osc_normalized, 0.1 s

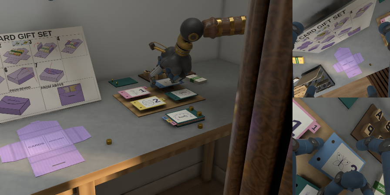R 713 -235 39, 53 1 -85, 1 -100 0, 106, tips 0 -62 179, 55 0 179, 0 63 179, 26 0 113. L 773 241 405, 4 -2 -100, 32 -95 3, 195, tips 0 110 179, 110 0 179, 0 -110 179, -110 0 179. Camera -255 396 470, 80 -44 -40, -48 -87 0

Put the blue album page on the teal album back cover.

[0.000, 0.002, 0.072, 0.000, 0.000, 0.000, 0.07, 0.000, 0.000, 0.000, 0.000, 0.000, 0.000, 0.000, 0.000, 0.000, 0.000, 0.000, 0.000, 0.000, 0.000, 0.000, 0.000, 0.000, 0.000, -1.00, 0.000, 0.000, 0.000, 0.000, 0.000, 0.000, 0.000, 0.000, 0.000, 0.000, 0.000, 0.000]
